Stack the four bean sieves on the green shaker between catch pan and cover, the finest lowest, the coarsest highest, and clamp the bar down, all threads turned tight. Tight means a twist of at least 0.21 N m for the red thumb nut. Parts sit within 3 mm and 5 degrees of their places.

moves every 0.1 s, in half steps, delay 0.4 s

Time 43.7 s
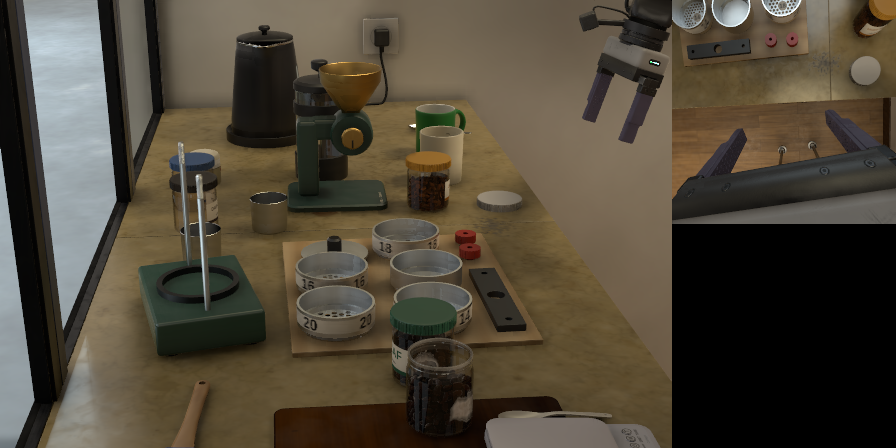C520 R598601629468594491471499596110e640556722

R505506421494462506500e449514464
R506506429494464506500e455514465
R506504438494468506500e462514469
R505502453494476503500e474514477
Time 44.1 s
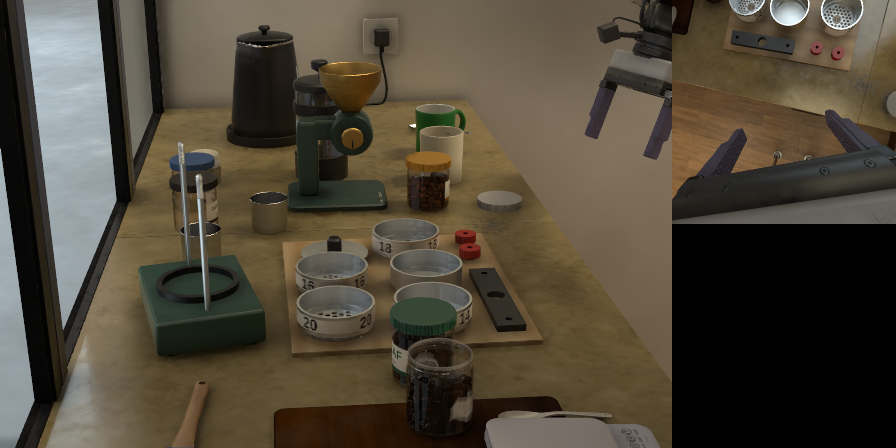C520 R599603612466592479446500584110e629558714

R502502467496484503500
R502502483
R501500494
hold
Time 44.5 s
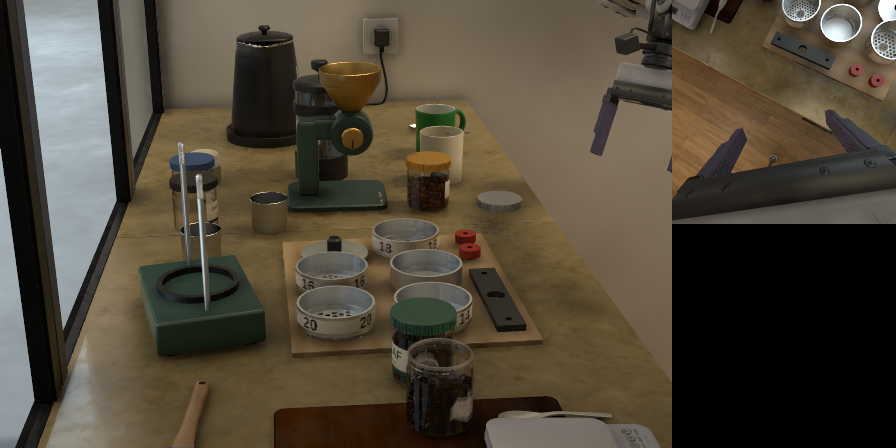C520 R600604599469590468428500569110e620560708

hold
hold
B505504496
B513510489
B524518482
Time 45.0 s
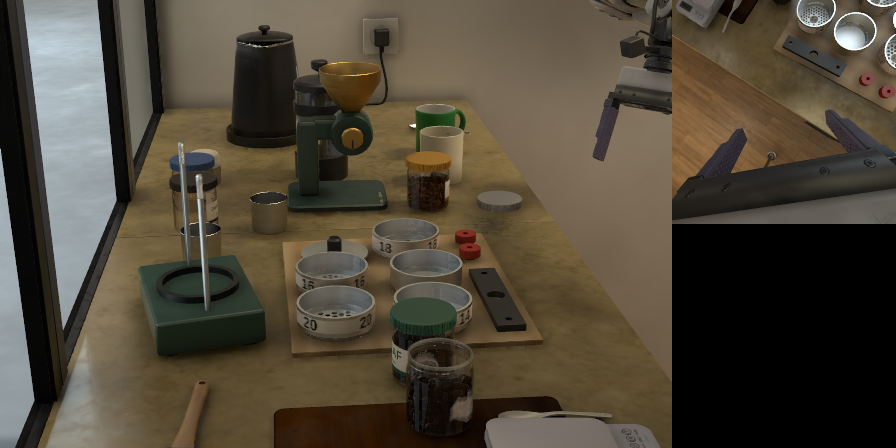C520 R601604596469589466426500567110e619561706

B533525475
B541530469
B546534464
B550537461
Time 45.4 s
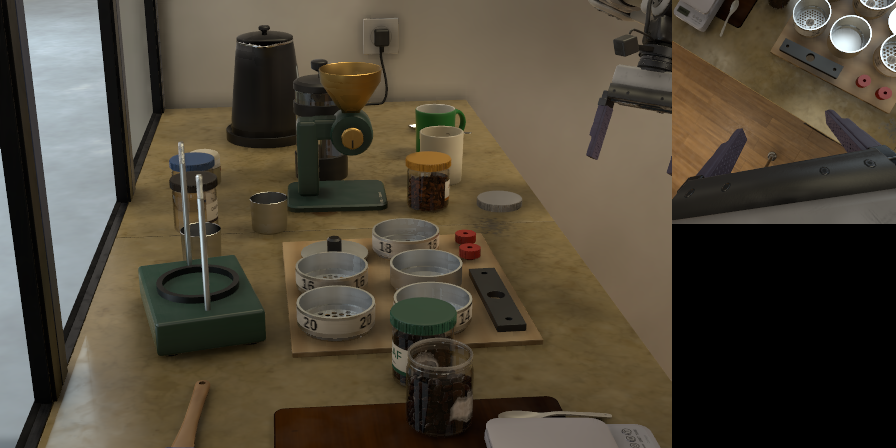C520 R595604596468589467428500569110e616561705

B553538459
B553538459
B551537460
B547535463
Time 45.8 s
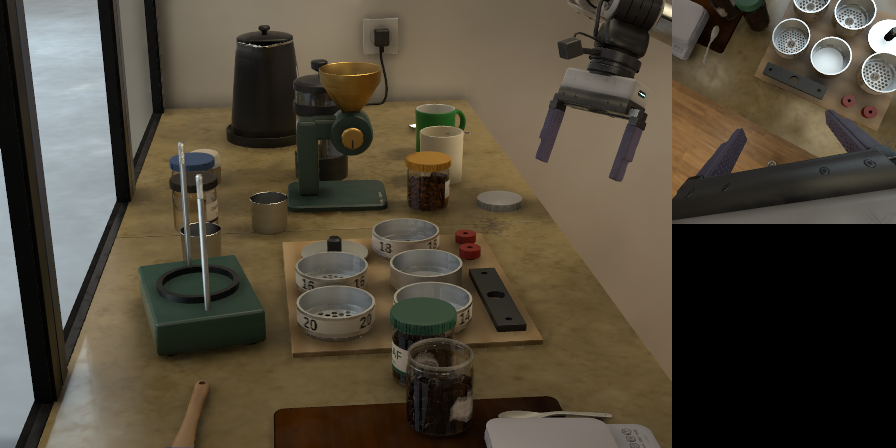C520 R573604594465589471435500576110e606561701

B542531467
B534525473
B526519480
B516512487
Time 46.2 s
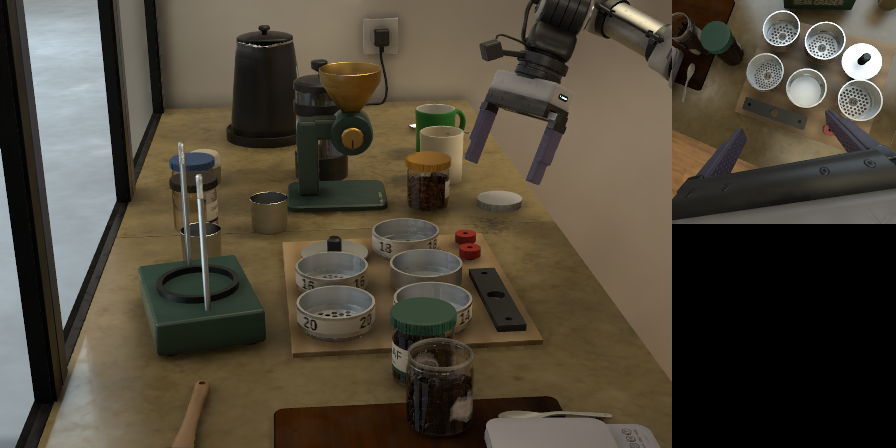C520 R548604595462589475444500583110e593561697

B507505494
hold
hold
hold
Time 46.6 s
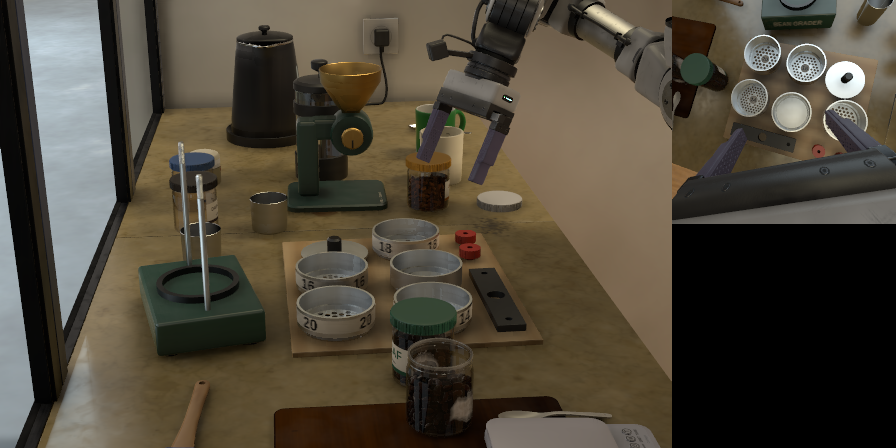C520 R534604597461589477450500586110e585561696

hold
hold
hold
R500512500
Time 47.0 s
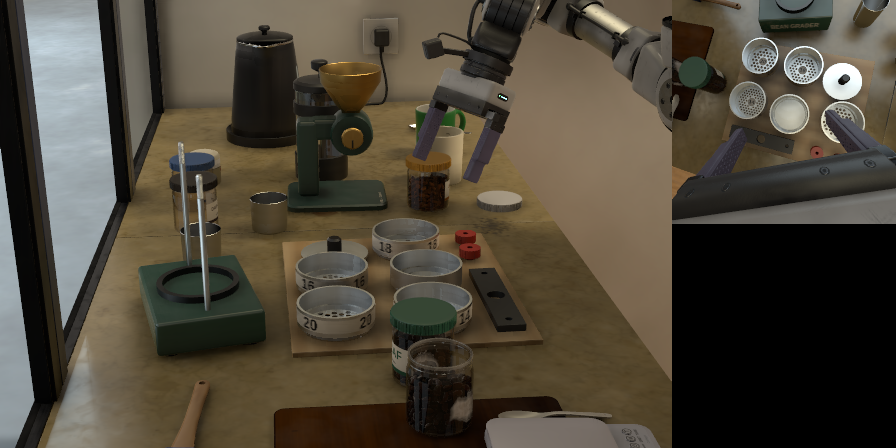C520 R534604597461589477450500587110e585561696

R502526500
R502544502
R501558504
R501574506498502500500e501532508
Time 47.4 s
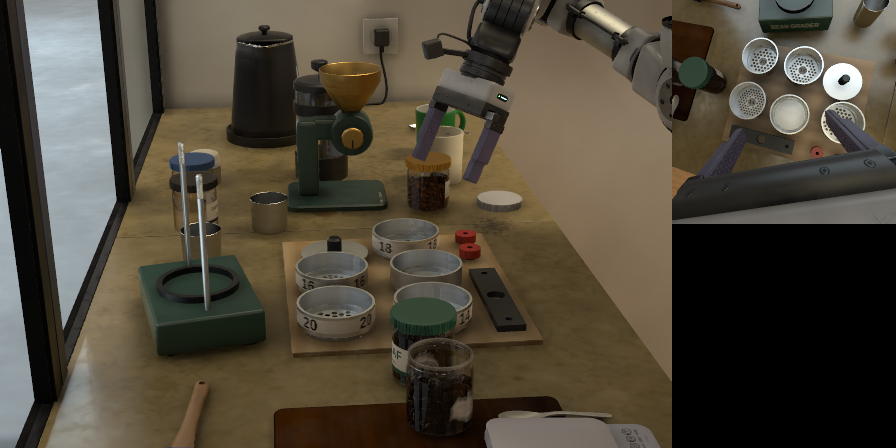C520 R534605597460589478450500587110e585561696

R499582504e497532506
R494578499
R491566494
R489548494
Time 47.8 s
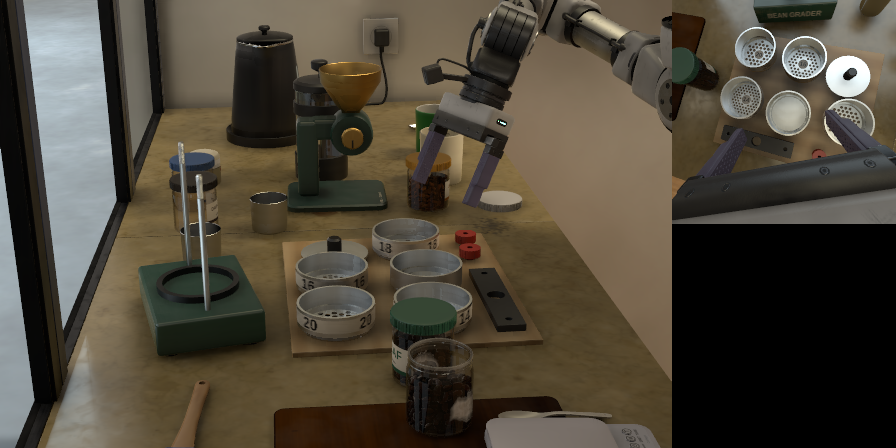C520 R534617598461589477450500587110e585567698

R491532494
R494516497
hold
hold
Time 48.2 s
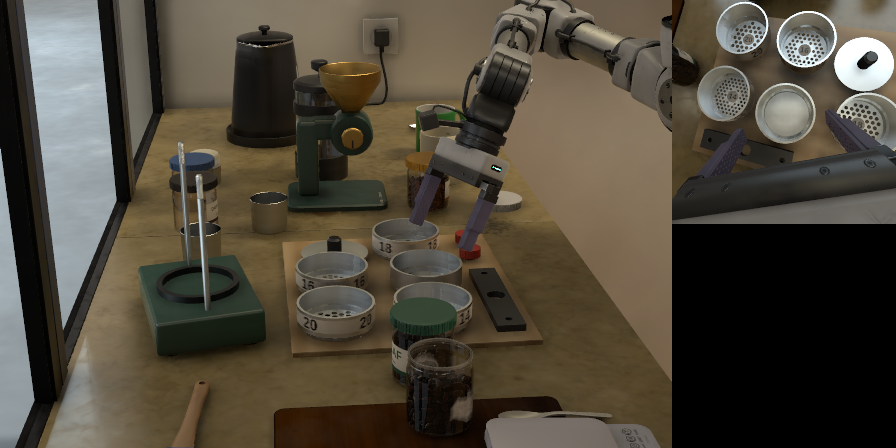C520 R532631597461589477451501587110e582573697

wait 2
R494510499502502502500
R489520496
R485528493
R485530491
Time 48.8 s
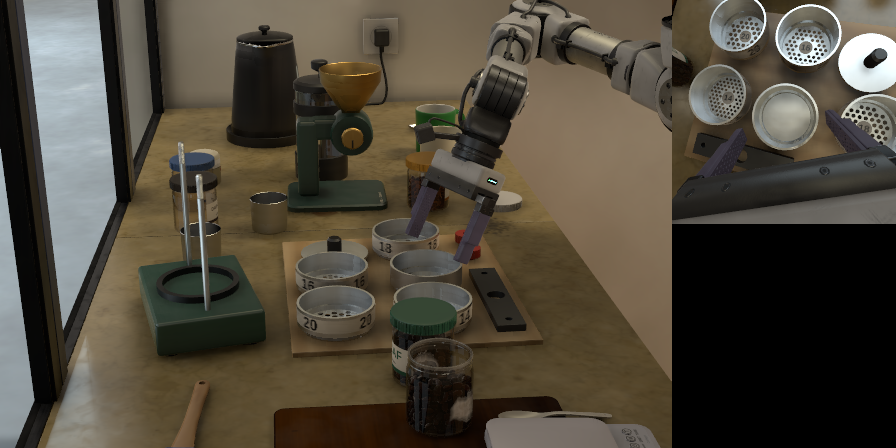C520 R531633597460589477451501587110e581574697

R487526494
R491522494
hold
R498504500
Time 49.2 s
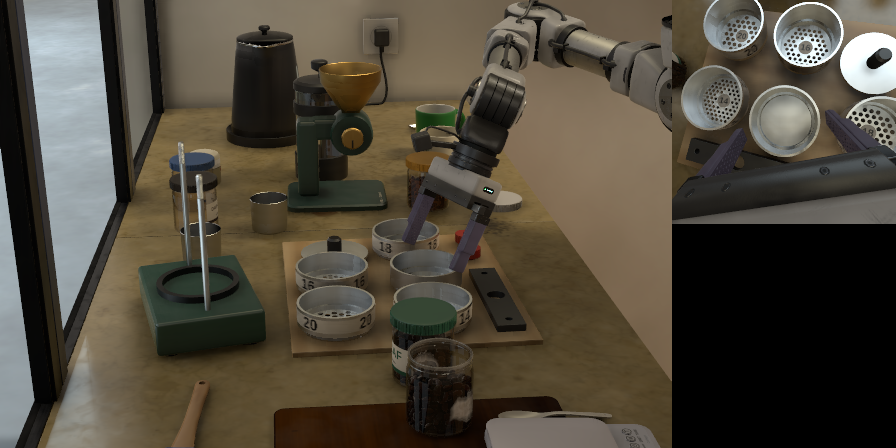C520 R529637596459589478452499587110e578577695

R500500500
R500500500500500500460
R500500500500500500460
R500500500500500500460
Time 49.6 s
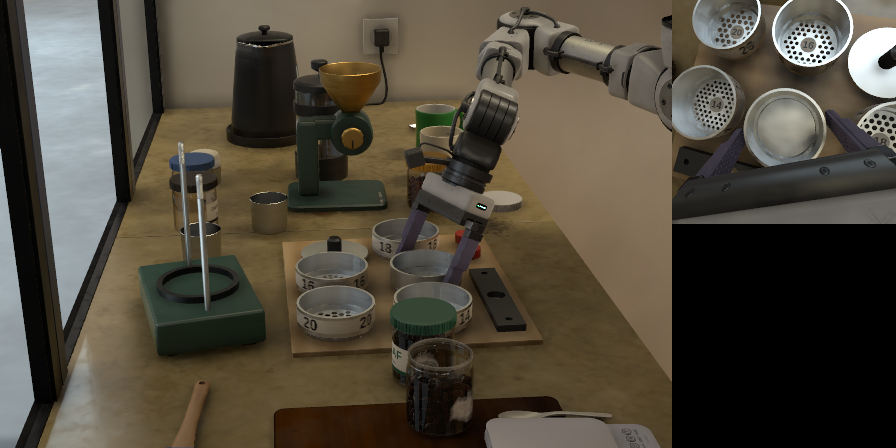C520 R527641595459589478452499588110e576579695

R500500500500500500460
R500500500500500500490
R500500500500500500490
R500500500500500500490
hold
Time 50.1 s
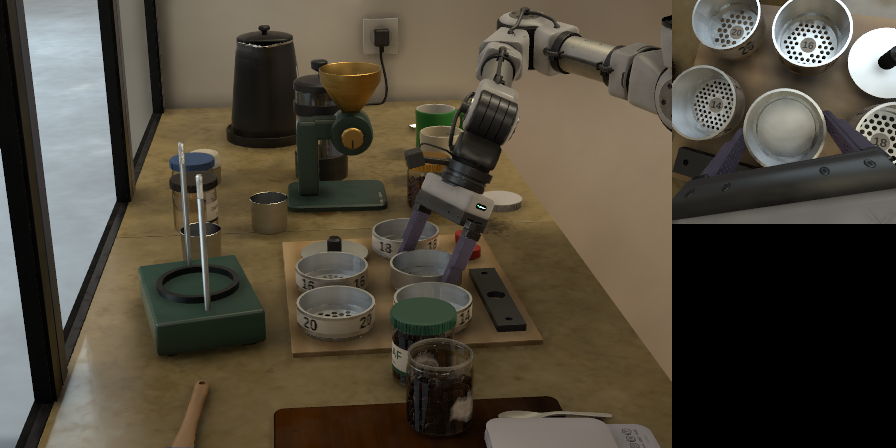C520 R527641595459589478452499588101e576579695

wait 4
R500486500
R498470500498500498500
R490448498
R479434494500502500500e495458491
R455432488502504500500e479458478
R430440482500506500500e465468466
R411456476500510500500e454480460
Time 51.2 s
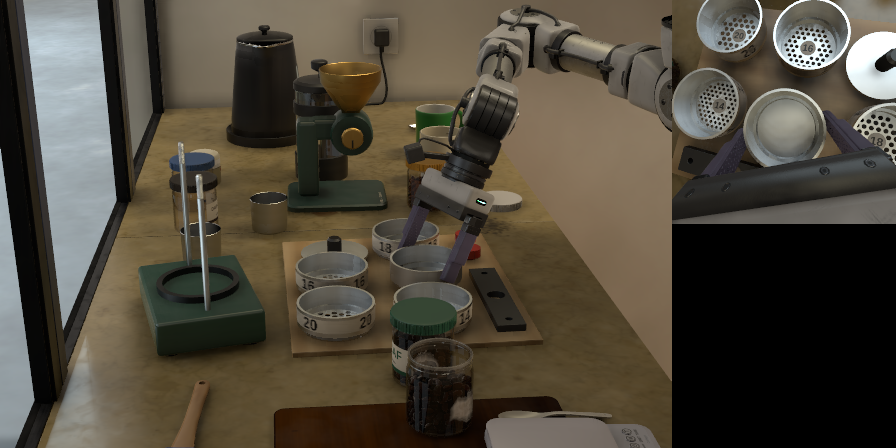C520 R527638595460589478452500587101e577578695

R403470475500512502500e448484448
R401480473500512502500e448490446
R399486474500510502500
R397492474500510500500
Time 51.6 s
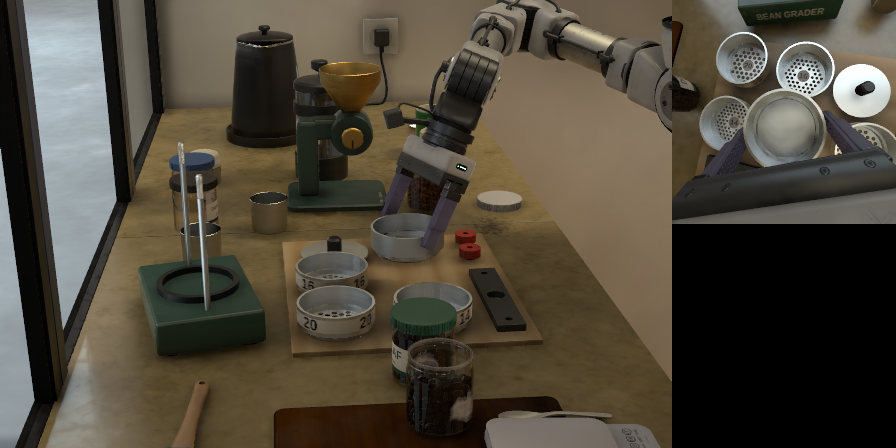C520 R516624592460589479455501589101e570569688

R397496474500512500500
R399500472502512502500e453506435
R401504475502512502500e457506434
R409508476502508502500e462508437
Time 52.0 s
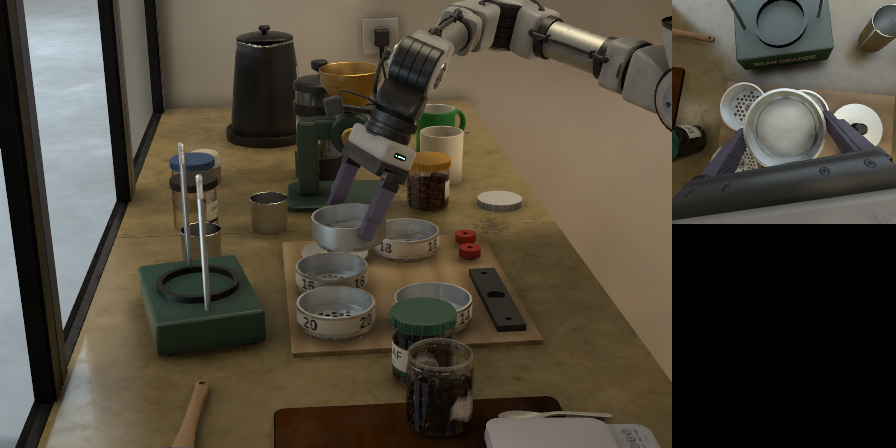C520 R495619587458589482462500592101e559569676

R422514480500506502500e469510444
R444514486500504502500e479512460
R463512491
R481506495
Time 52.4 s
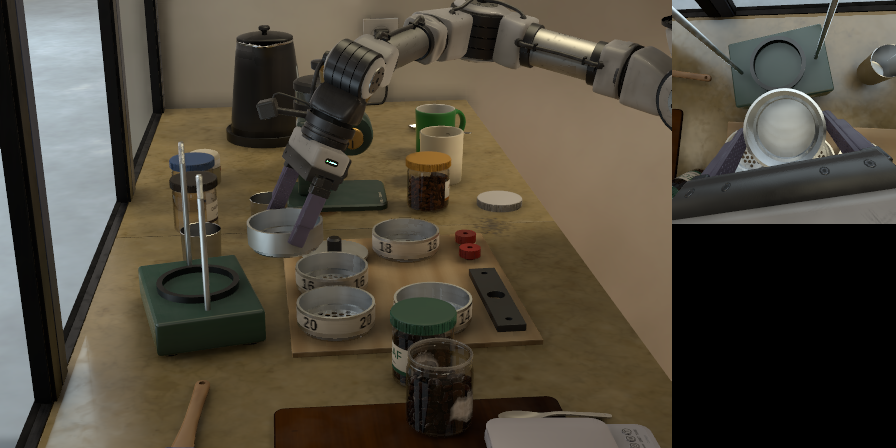C520 R474619581457589486470500595101e550570662

hold
R500500500
hold
hold
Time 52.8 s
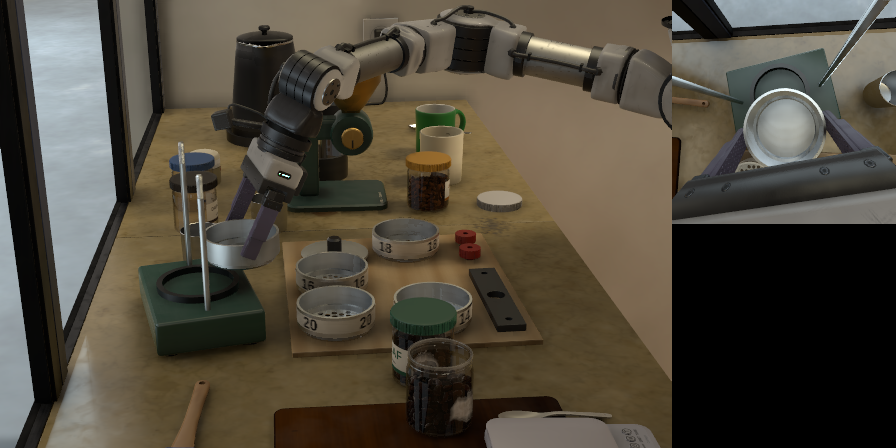C520 R463622578457589487472500596101e546572656

hold
R486500498
R471500493
R455502488502500500500
R448504485
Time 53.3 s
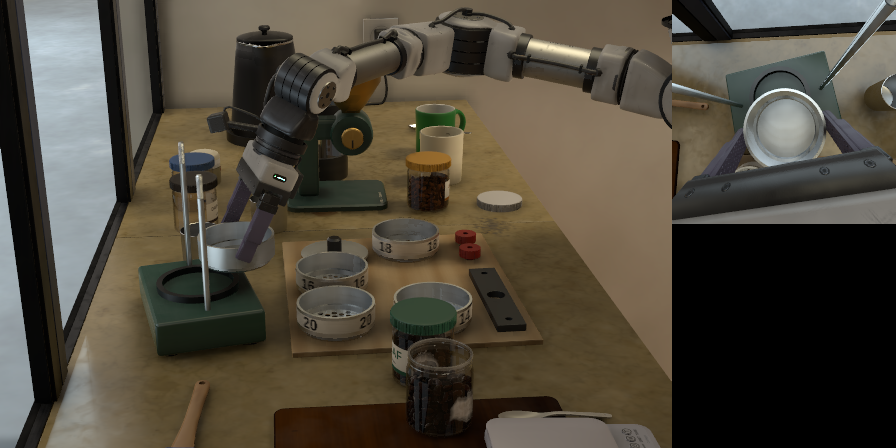C520 R463622578456589487472500596101e546573656

R453510488
R467514492
R480516497
R490516496500500502500
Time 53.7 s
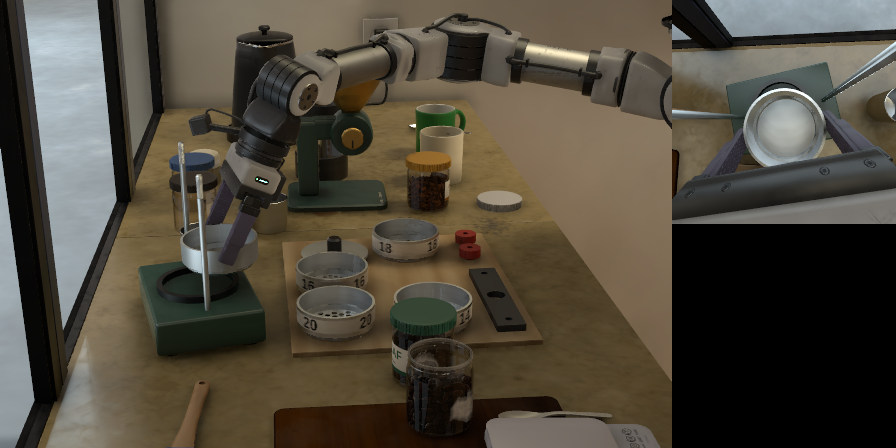C520 R454623576457589488472500596101e543575648

R496516499
R500518500e498504500
R500518500e502502502
R502522500
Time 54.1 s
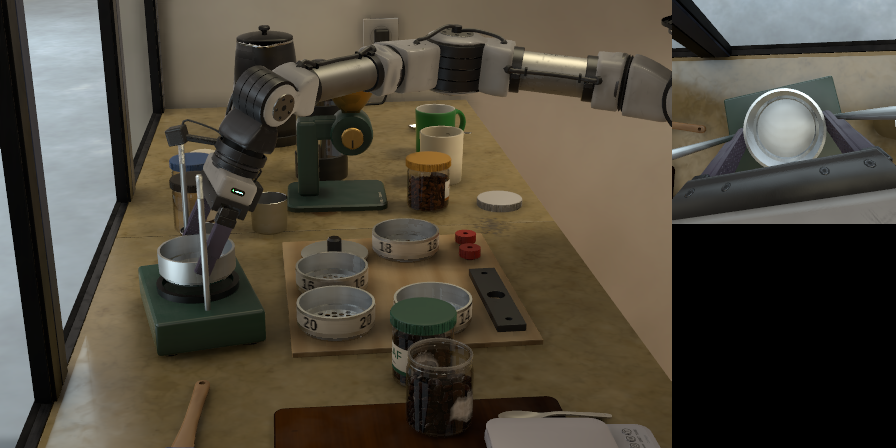C520 R449626574456589488472500596101e541577644

R502524500
hold
hold
R500510500
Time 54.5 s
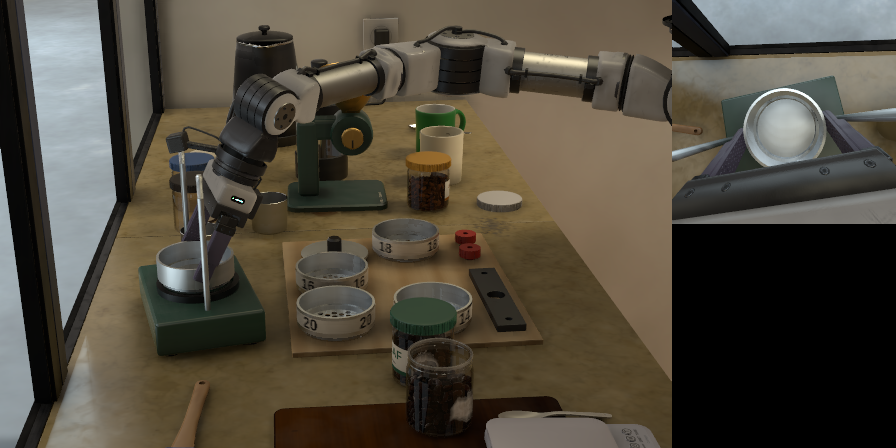C520 R449628574455588488472498596101e541578644

R500500500
R503494496
R503492494
R503494494
hold
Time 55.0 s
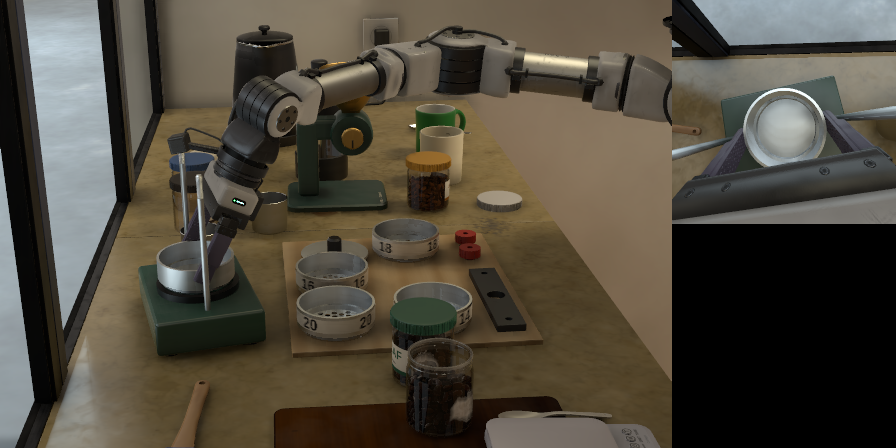C520 R449628574455588488472499596101e541578644

hold
hold
R502500500
R502504500
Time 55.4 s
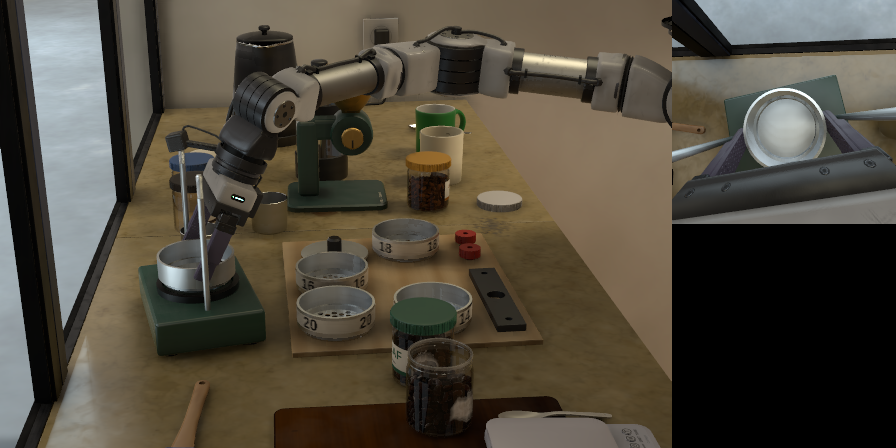C520 R450627573456589487472500596101e541577643

R500508500
R500512500
R500510500
R500508500
hold
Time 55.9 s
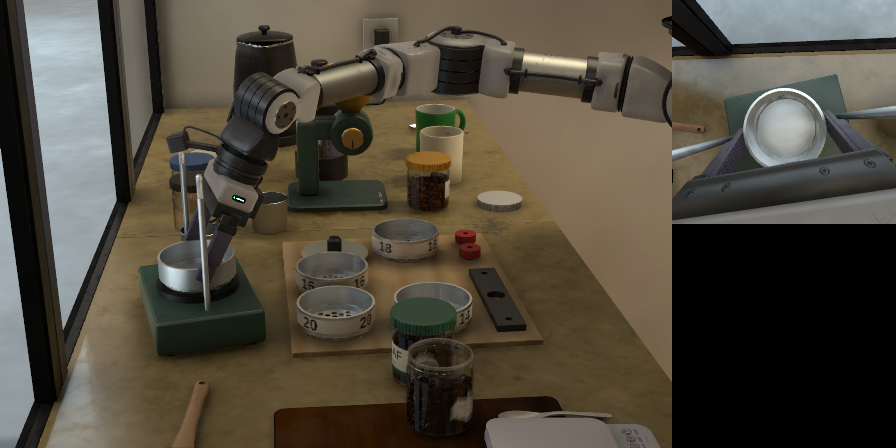C520 R450628573456589487472500596101e541578643

hold
R500504500500500500510
hold
hold
